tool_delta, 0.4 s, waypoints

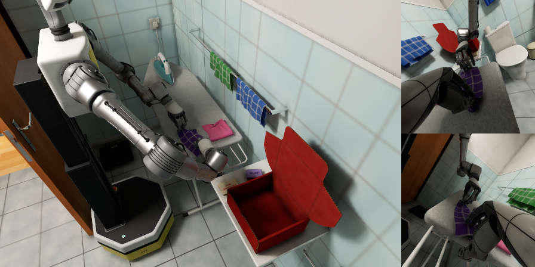R -53 957 838, -14 91 39, -32 -41 85, 59, tips 12 13 134, 25 88 136, 7 89 135, -11 89 132. L -169 941 1014, 15 98 -14, -72 21 66, 0, tips 19 -51 131, 26 -63 136, 6 -57 133, -11 -56 131. Base. Camera 999, -4 70 71, 100 6 0

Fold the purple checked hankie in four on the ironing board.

R502506507497500500499t500501500i500500500m500500500r500500500 L500500500t501487494i497513495m500501500r500500500 B500499500
